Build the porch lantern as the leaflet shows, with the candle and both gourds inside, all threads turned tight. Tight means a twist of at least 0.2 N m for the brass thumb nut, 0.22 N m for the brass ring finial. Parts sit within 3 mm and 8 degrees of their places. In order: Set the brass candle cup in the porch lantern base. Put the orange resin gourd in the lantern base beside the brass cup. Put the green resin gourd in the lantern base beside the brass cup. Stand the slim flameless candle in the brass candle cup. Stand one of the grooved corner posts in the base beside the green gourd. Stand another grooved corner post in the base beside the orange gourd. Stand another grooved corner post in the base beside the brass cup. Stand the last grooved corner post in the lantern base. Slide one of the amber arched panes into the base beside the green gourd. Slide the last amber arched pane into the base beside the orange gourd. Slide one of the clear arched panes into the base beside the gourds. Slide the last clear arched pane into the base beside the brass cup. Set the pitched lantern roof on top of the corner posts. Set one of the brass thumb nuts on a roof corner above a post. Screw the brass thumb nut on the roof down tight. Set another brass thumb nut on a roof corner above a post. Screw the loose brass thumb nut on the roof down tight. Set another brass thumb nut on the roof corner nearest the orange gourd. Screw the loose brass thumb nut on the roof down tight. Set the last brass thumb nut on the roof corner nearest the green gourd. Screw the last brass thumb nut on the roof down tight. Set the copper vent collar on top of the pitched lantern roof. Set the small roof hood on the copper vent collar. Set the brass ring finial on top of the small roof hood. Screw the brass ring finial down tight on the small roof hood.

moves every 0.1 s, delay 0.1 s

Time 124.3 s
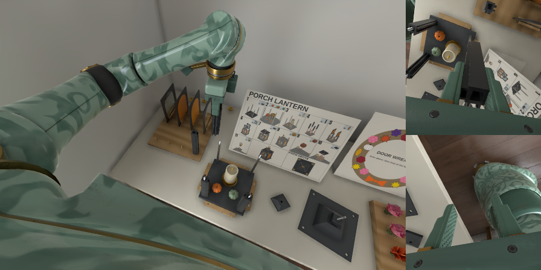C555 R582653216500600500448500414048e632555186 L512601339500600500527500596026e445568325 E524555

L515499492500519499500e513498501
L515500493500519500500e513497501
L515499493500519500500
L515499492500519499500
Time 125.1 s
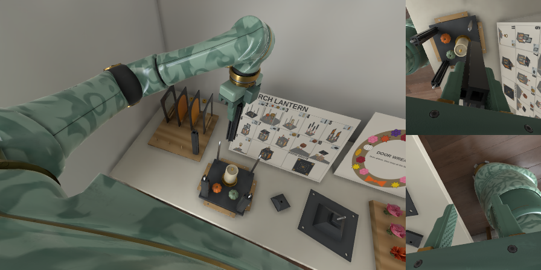C555 R582653216500600500448500414048e632555186 L526601332500600500574500567026e457567324 E524555

L515499492500519499500
L515500493500519499500e514498498
L516499493500519500500
L516499493501518500500
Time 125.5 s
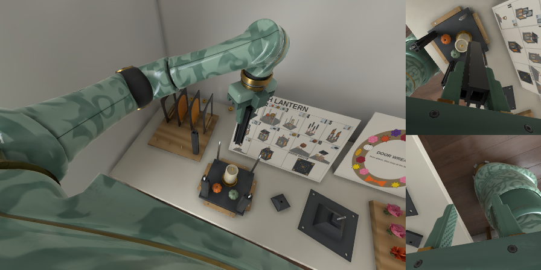C555 R582653216500600500448500414048e632555186 L533601329500600499591500541026e463568323 E524555

L515500492501519499500
L515500492500519499500e514498497
L515499492500519500500
L515498493500519500500
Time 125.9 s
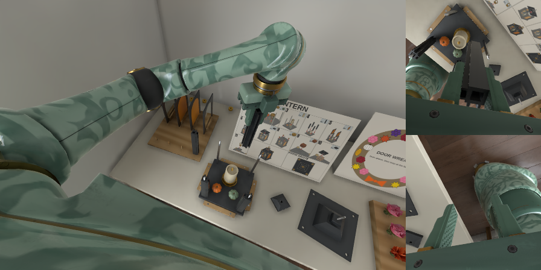C555 R582653216500600500448500414048e632555187 L539601326500600500598500517026e470568321 E524555

L515499492500519499500
L515499492500518499500e515500494
L515500492500518499500e514496496
L515499493501518499500
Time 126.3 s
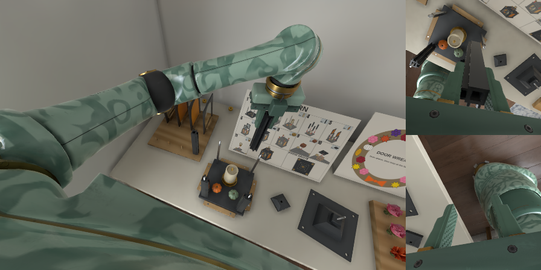C555 R582653216500600500448500414048e632555186 L545601323500600500599500490026e476567319 E524555

L514499494501517499500
L511501494500514500500
L508503496500510500500
L504508498500506500500
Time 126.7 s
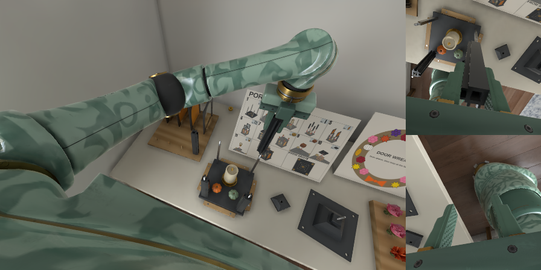C555 R582653216500600500448500414048e632555186 L551602320499600500594501465026e482567316 E524555

L502511499
L500508499
hold
L499500500
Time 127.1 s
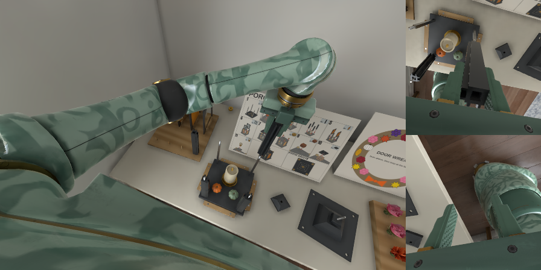C555 R582653216500600500448500414048e632555186 L552605320499600500592501461026e483569314 E524555

hold
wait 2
L500500499
L500503499501500500500
L500505498
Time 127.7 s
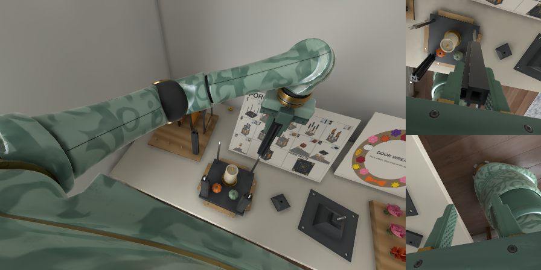C555 R582653216500600500448500414048e632555186 L552605320499600500592501461026e483570314 E524555

L500505498501501499500
L500505499
L499505499501500500500
L499505499
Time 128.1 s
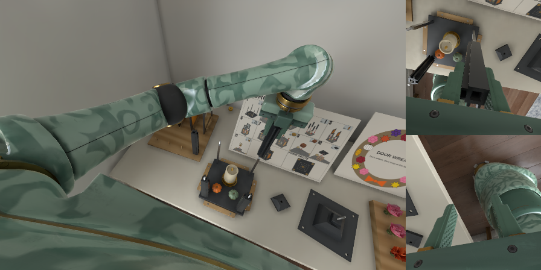C555 R582653216500600500448500414048e632555186 L552608320500600501592500461026e483572313 E524555

L500505499
L500506500
L500506500
L499505500
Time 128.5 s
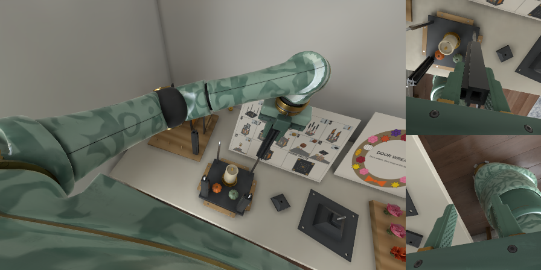C555 R582653216500600500448500414048e632555186 L552610319500600502592501461026e483573312 E524555

L499505499
L500505500e500507496
L500505500
L500505500
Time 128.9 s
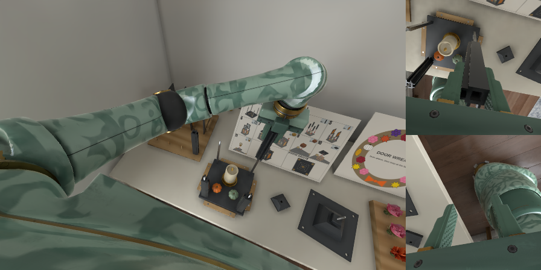C555 R582653216500600500448500414048e632555186 L552613319500600502592501461026e483575311 E524555

L500505499
L500506499
L500506499
L499504500
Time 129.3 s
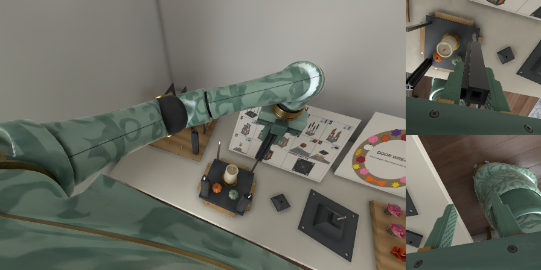C555 R582653216500600500448500414048e632555186 L552615319500600502592501461026e483577310 E524555

hold
hold
hold
L500502500
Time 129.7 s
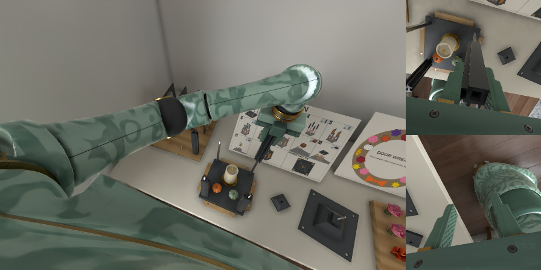C555 R582653216500600500448500414048e632555186 L552616319500600502592501461026e482578310 E524555

L500508500
L500518499
L500528499
L500535500
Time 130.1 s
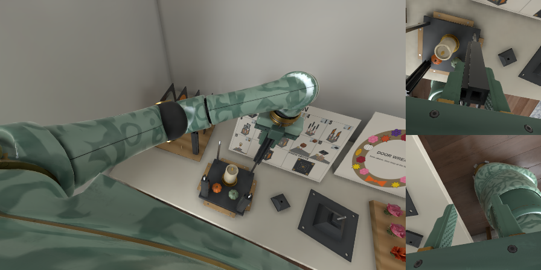C555 R582653216500600500448500414048e632555186 L552621319499600502592501461026e482579308 E524555

L500539500500500499500
L500541499
L500541499
L500539499
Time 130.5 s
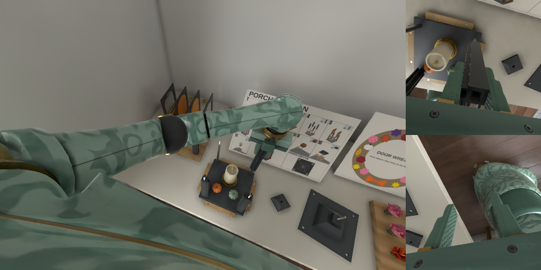C555 R582653216500600500448500414048e632555186 L552638319500600501592501461026e482586304 E524555

L500538499
L500534499
L500525499
L500514499
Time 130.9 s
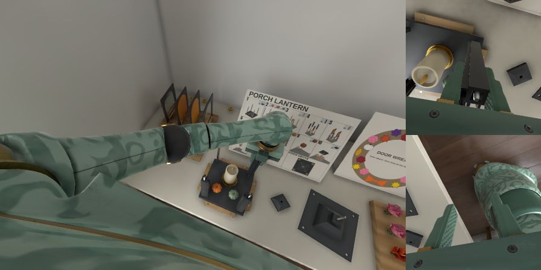C555 R582653216500600500448500414048e632555186 L552653319500600501592501461026e483589299 E524555

hold
L500502499
hold
hold
L500499500500500500500
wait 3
L500500500500500500512
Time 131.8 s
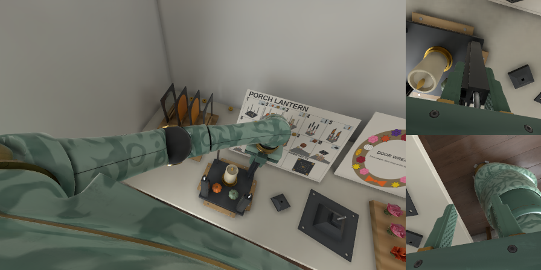C555 R582653216500600500448500414048e632555186 L552655320500600502592501461026e484589298 E524555

hold
hold
hold
L499498500
L499492499
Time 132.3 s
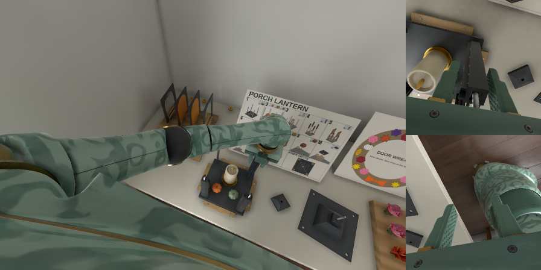C555 R582653216500600500448500414048e632555186 L552655320500600502592501461038e484589298 E524555

L500484499
L500471499
L499461500
L498461501500499500500
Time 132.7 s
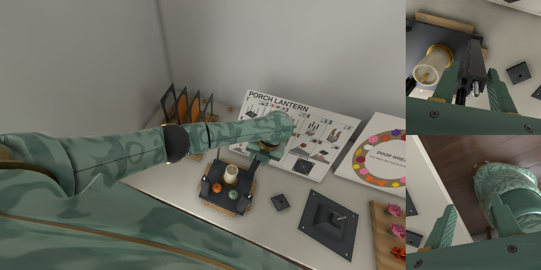C555 R582653216500600500448500414048e632555186 L552649319500600502592501461038e482589300 E524555

L496468502500497500506
L493480504499494500500
L488490506499490500500
L482496509499486501500
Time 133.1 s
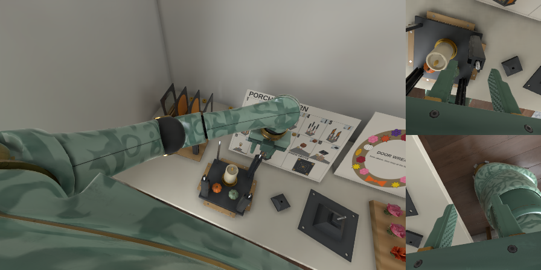C555 R582653216500600500448500414048e632555186 L551636320501600502594500465044e480587304 E524555

L478498511500483501504
L476499512500482500500
L476499511500481500500
L475500511499481500500
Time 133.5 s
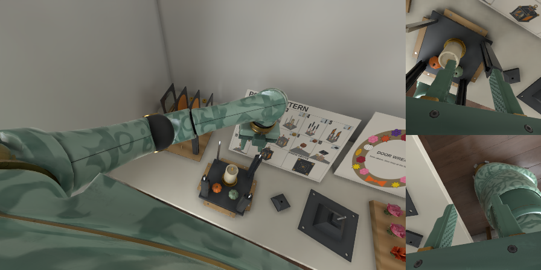C555 R582653216500600500448500414048e632555186 L542635325500600502599500487048e472588307 E524555

L476500512499481500500
L475500513499481500500
L476500512500481501500
L476500512500482501500
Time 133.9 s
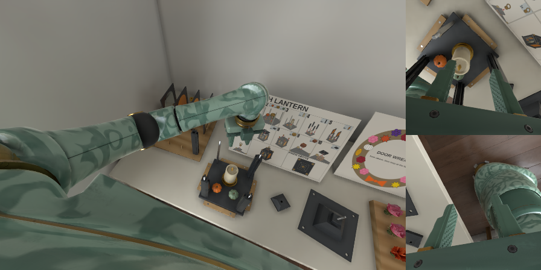C555 R582653216500600500448500414048e632555186 L532634330501600501599499515048e463589309 E524555

L476500512500482500500
L476500512499481500500
L476501512499481500500
L476502512500481500500e481502499
